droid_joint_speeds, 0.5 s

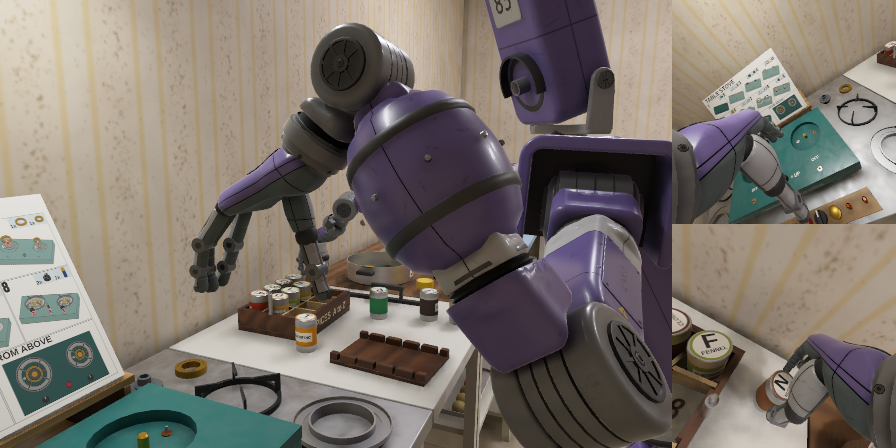R joints 112 42 -106 43 90 -39 19, 701 -408 905, 0 0 -100, 98 -20 0, 37, tips 15 11 124, 15 82 125, 7 43 74, -10 40 66. L joints 29 71 46 117 80 -106 13, 370 443 1146, 0 0 -100, -100 0 0, 96, tips 15 12 123, 21 -106 124, 4 -106 125, -13 -107 122. Torso joints 432. Base. Camera 124 882 1292, 36 -92 -17, -93 -36 -1

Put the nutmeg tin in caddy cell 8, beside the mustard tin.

[0.00, 0.00, 0.00, 0.01, -0.01, 0.00, 0.01, 0.69, 0.000, 0.005, 0.000, 0.000, -0.006, 0.000, 0.000, 0.000, 0.000, 0.000, 0.000, 0.000, 0.00, 0.00, 0.00, 0.00, 0.00, 0.00, 0.00, 0.00, 0.000, 0.000, 0.000, 0.000, 0.000, 0.000, 0.000, 0.000, 0.000, 0.000, 0.000, 0.000, 0.000, 0.000, 0.000, 0.000]
